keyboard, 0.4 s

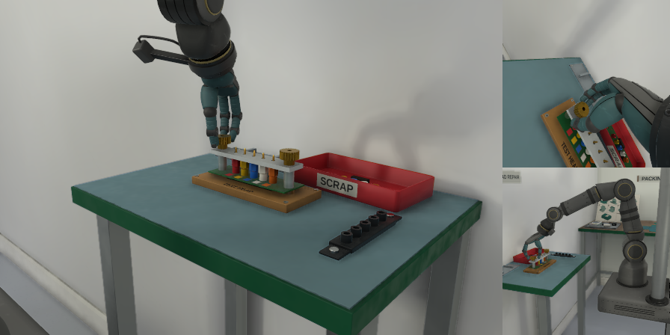R -45 134 646, 0 100 -1, 37 1 93, 33, tips 13 16 105, 20 62 105, 6 62 105. Base. Camera 206, 0 27 96, 100 0 0

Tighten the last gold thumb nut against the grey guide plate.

> w2 q43
